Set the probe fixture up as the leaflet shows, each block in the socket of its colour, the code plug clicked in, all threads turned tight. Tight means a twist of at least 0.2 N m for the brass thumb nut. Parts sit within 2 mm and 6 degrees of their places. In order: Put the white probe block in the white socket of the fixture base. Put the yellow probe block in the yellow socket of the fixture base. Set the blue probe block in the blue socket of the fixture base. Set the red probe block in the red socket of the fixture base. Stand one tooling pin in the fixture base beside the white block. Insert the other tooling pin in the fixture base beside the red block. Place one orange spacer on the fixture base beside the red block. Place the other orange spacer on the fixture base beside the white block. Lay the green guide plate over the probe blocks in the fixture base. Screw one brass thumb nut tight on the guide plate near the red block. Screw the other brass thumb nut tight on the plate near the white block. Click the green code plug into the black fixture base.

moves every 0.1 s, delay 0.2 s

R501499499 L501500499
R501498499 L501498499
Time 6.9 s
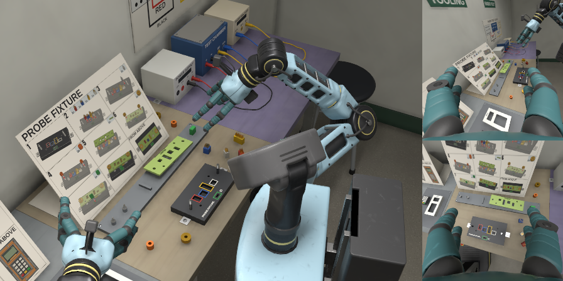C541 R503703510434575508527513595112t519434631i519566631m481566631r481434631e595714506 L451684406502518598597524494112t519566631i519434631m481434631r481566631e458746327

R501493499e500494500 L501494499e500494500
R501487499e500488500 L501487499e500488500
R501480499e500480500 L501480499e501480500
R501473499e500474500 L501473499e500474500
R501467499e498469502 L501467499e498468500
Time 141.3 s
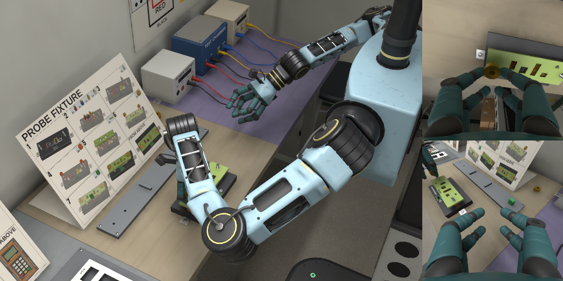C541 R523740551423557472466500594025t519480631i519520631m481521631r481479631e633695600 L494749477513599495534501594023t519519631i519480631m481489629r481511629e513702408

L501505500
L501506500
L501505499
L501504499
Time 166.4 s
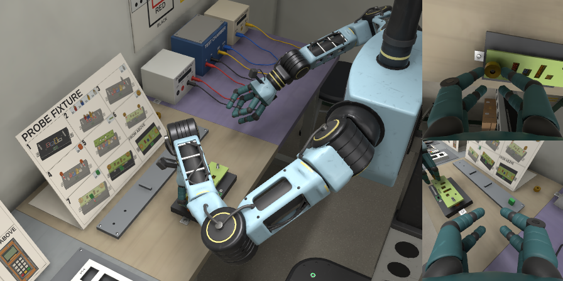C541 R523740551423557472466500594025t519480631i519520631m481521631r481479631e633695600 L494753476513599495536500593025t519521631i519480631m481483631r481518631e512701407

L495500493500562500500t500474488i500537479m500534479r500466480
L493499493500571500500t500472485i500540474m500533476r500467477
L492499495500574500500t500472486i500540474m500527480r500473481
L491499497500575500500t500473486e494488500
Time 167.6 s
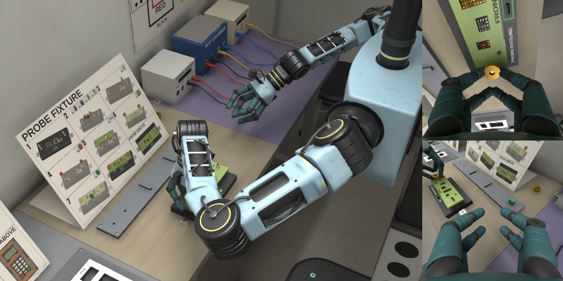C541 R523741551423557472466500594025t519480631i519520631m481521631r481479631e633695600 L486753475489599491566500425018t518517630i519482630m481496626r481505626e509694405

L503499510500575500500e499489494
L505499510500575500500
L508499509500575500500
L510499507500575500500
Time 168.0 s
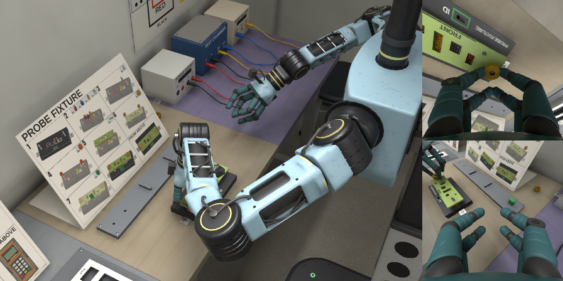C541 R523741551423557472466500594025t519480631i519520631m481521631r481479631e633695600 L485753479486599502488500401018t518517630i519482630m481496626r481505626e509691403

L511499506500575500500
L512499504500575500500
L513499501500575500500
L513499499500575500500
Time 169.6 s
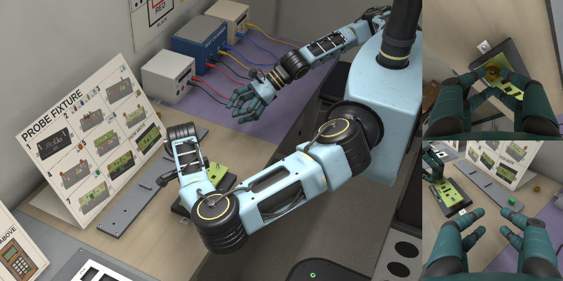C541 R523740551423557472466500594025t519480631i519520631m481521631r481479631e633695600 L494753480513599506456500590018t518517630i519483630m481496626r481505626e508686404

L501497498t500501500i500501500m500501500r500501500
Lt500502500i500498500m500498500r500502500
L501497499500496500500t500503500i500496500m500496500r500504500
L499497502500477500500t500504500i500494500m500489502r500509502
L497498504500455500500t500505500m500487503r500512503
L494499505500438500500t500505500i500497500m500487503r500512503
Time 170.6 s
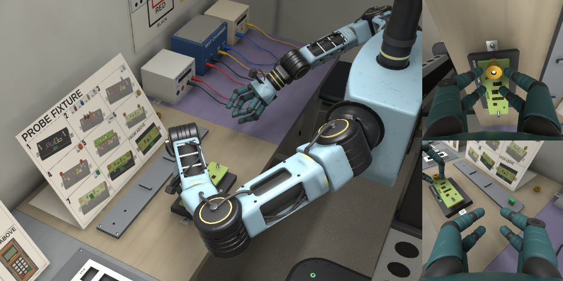C541 R523740551423557472466500594025t519480631i519520631m481521631r481479631e633695600 L492752482506599512409500541033t518526631i519476631m481479630r481521630e509687402

L491499498500426500500e500501500
L492500496500426500500
L493500494500426501500
L494500492500426501500
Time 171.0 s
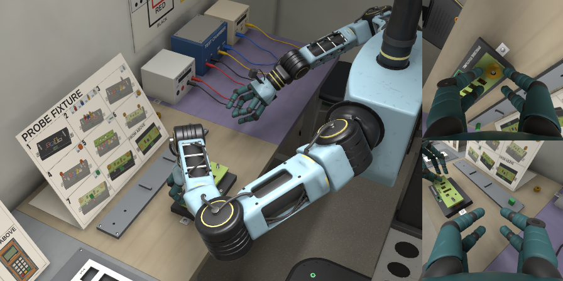C541 R523740551423557472466500594025t519480631i519520631m481521631r481479631e633695600 L489752482496599513405500470032t518525631i519476631m481477631r481524631e509688401

L496499491500426501500
L498499490501426500500
L500499490501426500500
L501499490500426500500
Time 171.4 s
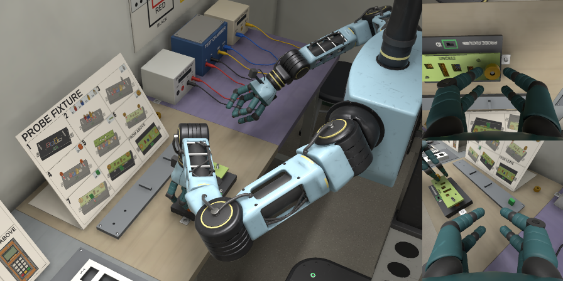C541 R523740551423557472466500594025t519480631i519520631m481521631r481479631e633695600 L486752480487599505457500410032t518525631i519476631m481476631r481524631e509689402

L504500490500426500500e498507509
L505500491500426501500e498506509
L507500492500427501500
L509499493500427500500
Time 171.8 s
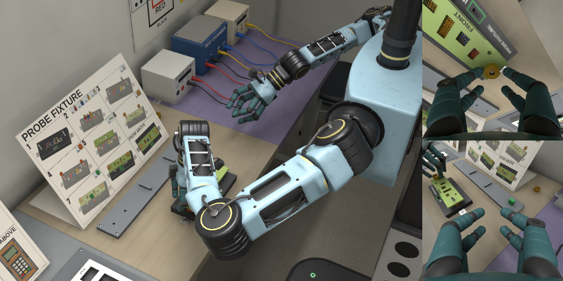C541 R523740551423557472466500594025t519480631i519520631m481521631r481479631e633695600 L486752476488599495538500407032t518525631i519476631m481476631r481524631e509692404

L510499495500426500500
L511499497499426500500
L511500499499426500500
L511500501500426500500
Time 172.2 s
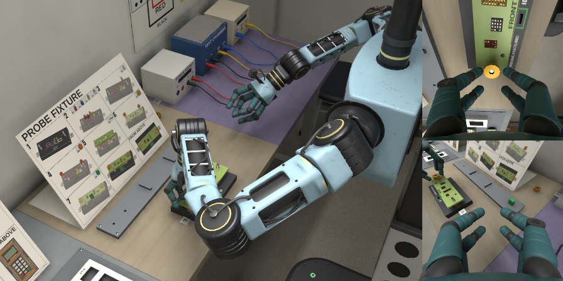C541 R523740551423557472466500594025t519480631i519520631m481521631r481479631e633695600 L488752474495599488594500465032t518525631i519476631m481476631r481524631e509695406

L510500503500426500500e503507501
L509500505500426500500
L508499506500427500500
L507499508500427500500
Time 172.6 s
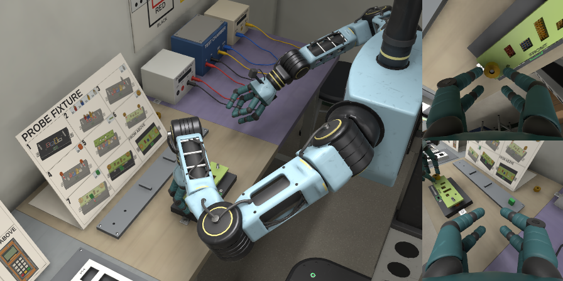C541 R523740551423557472466500594025t519480631i519520631m481521631r481479631e633695600 L492752474506599488589500546032t518525631i519476631m481476631r481524631e510698407

L505499508500430500500
L503500506500449500500
L502500503500471500500
hold
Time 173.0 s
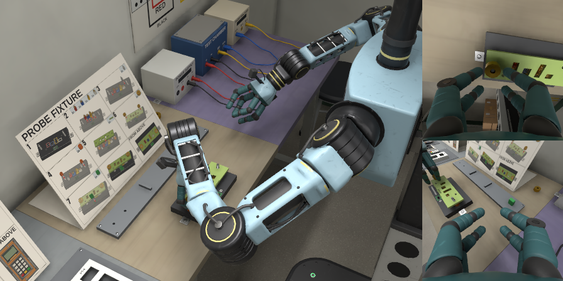C541 R523740551423557472466500594025t519480631i519520631m481521631r481479631e633695600 L494752477513599496528500596032t518525631i519476631m481476631r481524631e512701406

hold
hold
hold
hold
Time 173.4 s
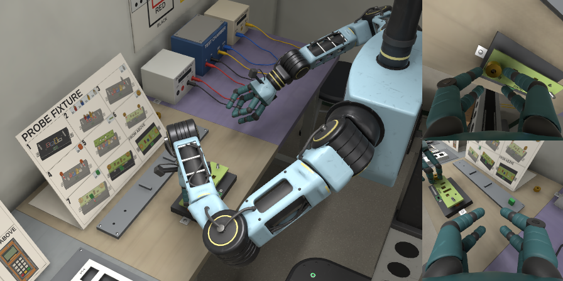C541 R523740551423557472466500594025t519480631i519520631m481521631r481479631e633695600 L495752478514599500503500600032t518525631i519476631m481476631r481524631e513702406

L500500500t500496500i500504500m500504500r500496500
L500501500
Li500504500m500504500
L501502500t500496500i500504500m500504500r500496500
Li500504500m500504500r500496500
Lt500499500i500501500m500504500
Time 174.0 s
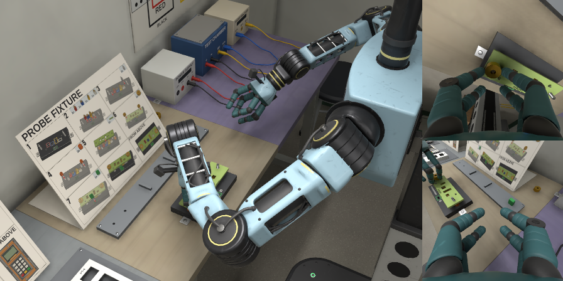C541 R523740551423557472466500594025t519480631i519520631m481521631r481479631e633695600 L494753478514599500503500600025t518521631i519480631m481480631r481520631e513702406

Lt500502500i500499500m500504500r500496500
Lm500504500r500496500
Lm500504500
Lm500504500r500496500
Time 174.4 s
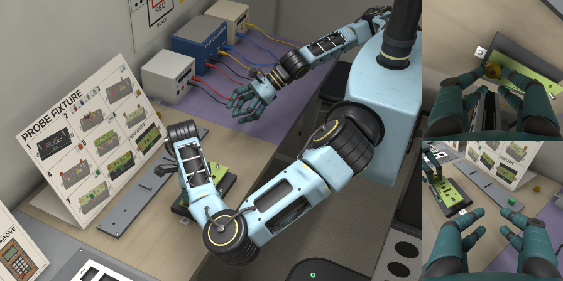C541 R523740551423557472466500594025t519480631i519520631m481521631r481479631e633695600 L494753478514599500503500600025t518521631i519480631m481484631r481516631e513702406

Lm500504500
Lm500504500r500496500
Lm500502500r500496500
Lm500498500
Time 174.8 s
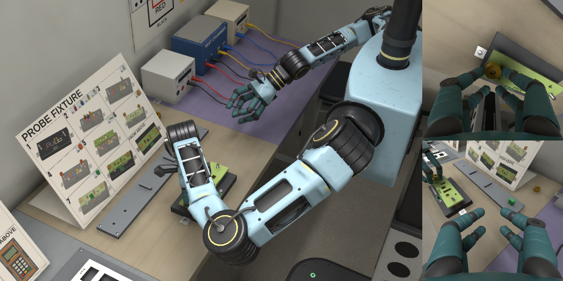C541 R523740551423557472466500594025t519480631i519520631m481521631r481479631e633695600 L495753478514599500503500600026t518522631i519480631m481489631r481512631e513702406

Lr500496500
L501500499500504500500r500496500
L500500496500524500500
L499500493500547500500i500501500m500501500r500501500
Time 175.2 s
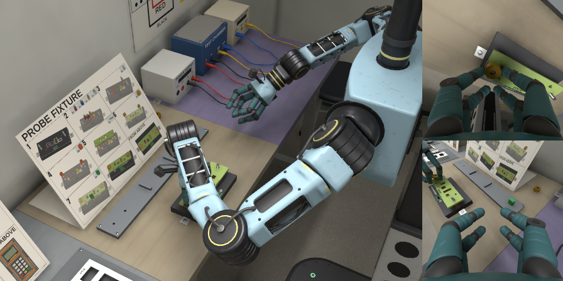C541 R523740551423557472466500594025t519480631i519520631m481521631r481479631e633695600 L494753478514599500503500600026t518522631i519480631m481488631r481508631e513702406

L497500491500565500500t500489497i500517494m500516493r500486493
L496500491500573500500t500496500i500505500m500504500r500498500e492489504
L494499492500576500500t500501501i500499500m500503501r500499501
L492499494500577500500
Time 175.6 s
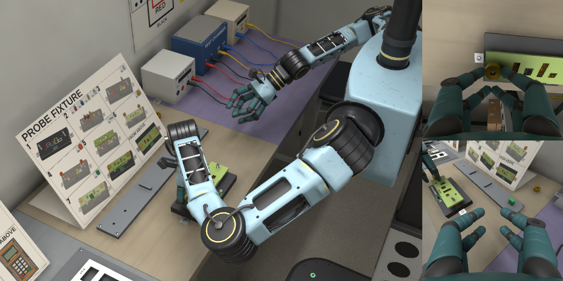C541 R523740551423557472466500594025t519480631i519520631m481521631r481479631e633695600 L494753476512599493551500586022t518519630i519482631m481492629r481504629e512701407

L491499496500577500500m500504501
L490500498499578500500t500495498i500509497m500507497r500494497
L490499500499578500500t500483494i500525490m500522487r500478487
L491499502500578500500t500474488i500538479m500534474r500465474
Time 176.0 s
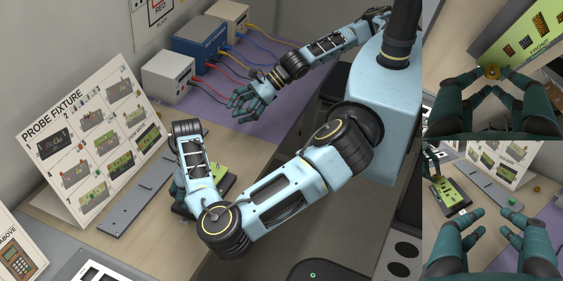C541 R523740551423557472466500594025t519480631i519520631m481521631r481479631e633695600 L491753474502599487599500517026t518521631i519479631m481492632r481506631e510697407

L492499504500578500500t500473486i500541474m500537470r500462469
L493499506500577500500e498488494
L495499508500578500500
L497499509500578500500
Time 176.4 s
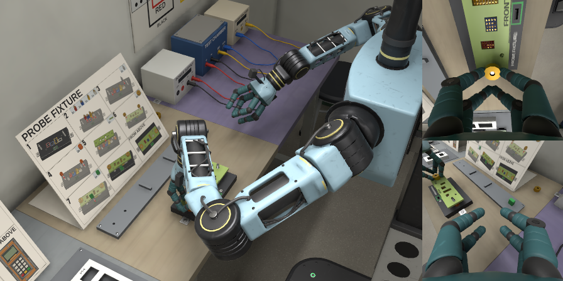C541 R523740551423557472466500594025t519480631i519520631m481521631r481479631e633695600 L487753475491599490577500436018t518517630i519482630m481494630r481504630e509695406

L500499510500578500500
L502499510500578500500
L504499510500577500500
L506499509500573500500
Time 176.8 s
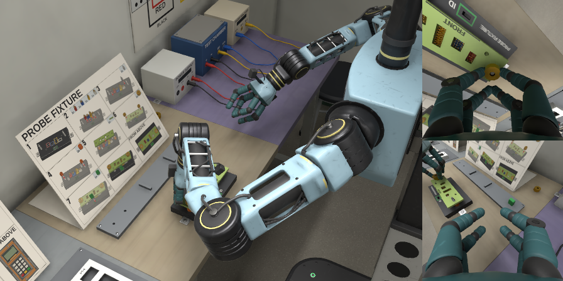C541 R523740551423557472466500594025t519480631i519520631m481521631r481479631e633695600 L485754478486599502489500401018t518517630i519482630m481494630r481504630e509691403

L506499506500553500500
L504499503500530500500
L503499501500513500500
hold
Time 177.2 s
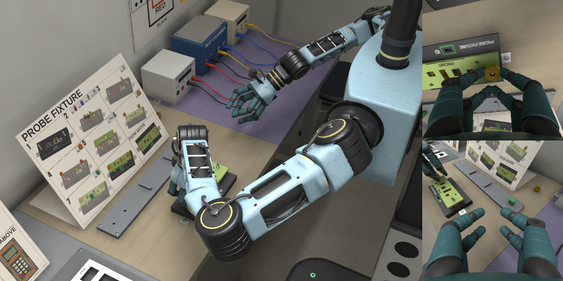C541 R523740551423557472466500594025t519480631i519520631m481521631r481479631e633695600 L486754481490599509433500426018t518517630i519482630m481494630r481504630e509689402

hold
hold
hold
L504499501500513500500
L505499502500526500500
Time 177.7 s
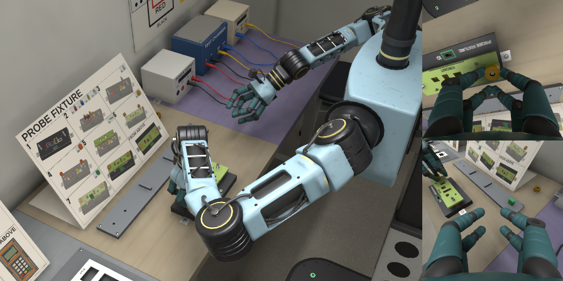C541 R523740551423557472466500594025t519480631i519520631m481521631r481479631e633695600 L487754481490599510428500431018t518517630i519482630m481494630r481504630e510689402

L506499502500537500500e498494500
L507499502500541500500
L508499502500543500500
L508499501500543500500
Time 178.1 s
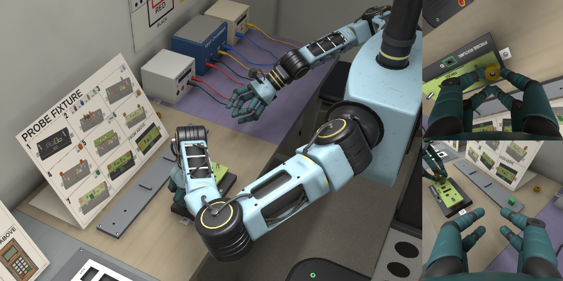C541 R523740551423557472466500594025t519480631i519520631m481521631r481479631e633695600 L487754482493599512414500448018t518517630i519483630m481494630r481504630e509689401

L508499500500544500500
L508499499500542500500
L506499499500530500500
L504499499500517500500
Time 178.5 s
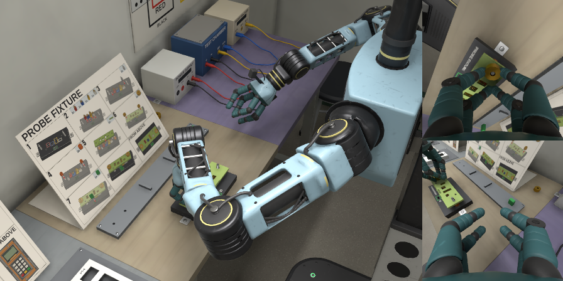C541 R523740551423557472466500594025t519480631i519520631m481521631r481479631e633695600 L490754483500599514400500500018t519517630i519483630m481494630r481504630e509687401

L503499499
hold
hold
hold
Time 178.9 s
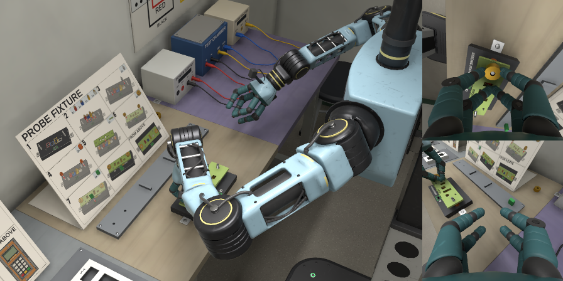C541 R523740551423557472466500594025t519480631i519520631m481521631r481479631e633695600 L491754483503599514402500521018t519517630i519483630m481494630r481504630e509687402

L504499498499514500500
L506499498499528500500
L507499497500538500500
L507499496500543500500
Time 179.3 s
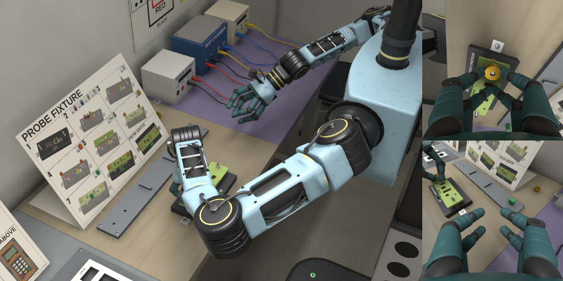C541 R523740551423557472466500594025t519480631i519520631m481521631r481479631e633695600 L491754482504599514404500528019t519517630i519483630m481494630r481504630e509687402

L507499495500544500500
L506499495500543500500
L505499496500531500500
L503499497500518500500
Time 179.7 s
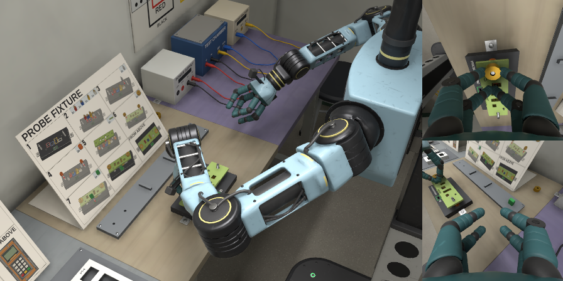C541 R523740551423557472466500594025t519480631i519520631m481521631r481479631e633695600 L493754481509599510427500568019t520517630i519483630m481494630r481504630e508687403

hold
hold
hold
hold
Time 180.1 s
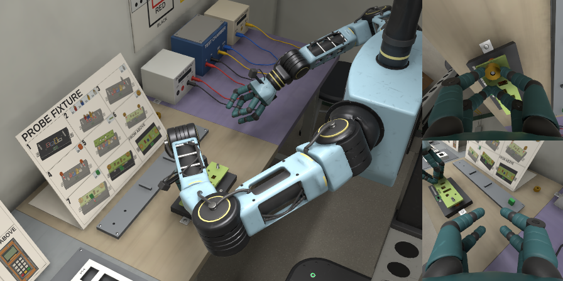C541 R523740551423557472466500594025t519480631i519520631m481521631r481479631e633695600 L493754481511599509442500581019t520518630i519483630m481494630r481504630e508687403

Lt499486495i501523490m500521488r500479488
Lt500501500i500501500m500501500r500501500
Lt500502500i500498500m500498500r500502500
Lt500504500i500496500m500496500r500504500
Lt499507500i500492500m500487500r500513500
Lt499509500i500492500m500485500r500517500
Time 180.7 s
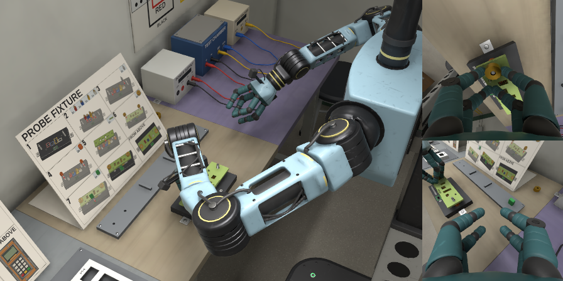C541 R523740551423557472466500594025t519480631i519520631m481521631r481479631e633695600 L494753481511599508443500582024t521521630i519481631m481492631r481506631e508687403

Lt498506501i500496500m500487500
Lt499499501i500501500
Lt499496501i500502500
Lm500498500
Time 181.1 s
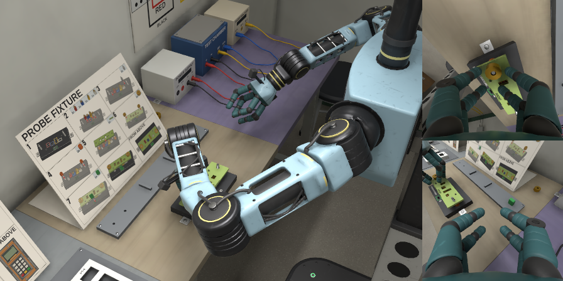C541 R523740551423557472466500594025t519480631i519520631m481521631r481479631e633695600 L494753481512599508443500582039t520528630i519474631m481480631r481520631e508687403

Lt500498500r500501500
hold
hold
R490501504500501500500t500494500i500506500m500506500r500494500 L501491500500496500500
R478503509 L500483500500491500500
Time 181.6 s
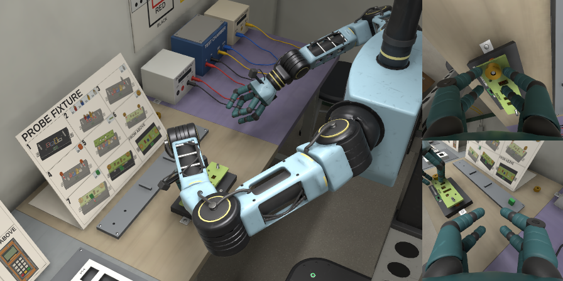C541 R523740551423557472466500594025t519480631i519520631m481521631r481479631e633695600 L494753481512599508443500582033t519524631i519476631m481476631r481524631e508687403

R464505515500503501500m500505500 L496475499500479500500
R454506519500504502500 L491473496500467500500e501488493
R445507523500506502500 L486473492500454500500
R439508526500508502500 L481475488500445500500
